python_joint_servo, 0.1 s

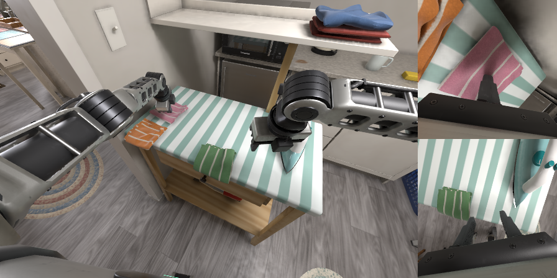R joints 82 37 -86 122 67 -91 73, 408 -102 1018, 30 0 -95, 18 -98 5, 54. L joints 69 10 -50 12 48 -55 -82, 689 292 877, 38 5 -92, 91 12 39, 0. Torso joints 484. Base. Head 9 49. Camera 117 12 1354, 65 10 -75, 15 -99 0
right.servo_j([1.434, 0.654, -1.501, 2.131, 1.166, -1.580, 1.272])
right.gripper.move(0.054)
left.servo_j([1.211, 0.181, -0.872, 0.212, 0.836, -0.952, -1.437])
left.gripper.move(0.000)
torso.move(0.484)
base.move(0.000, 0.000, 0.000)
head.move(0.151, 0.850)

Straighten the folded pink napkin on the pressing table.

right.servo_j([1.434, 0.653, -1.501, 2.129, 1.166, -1.580, 1.271])
left.servo_j([1.199, 0.191, -0.873, 0.238, 0.832, -0.957, -1.425])
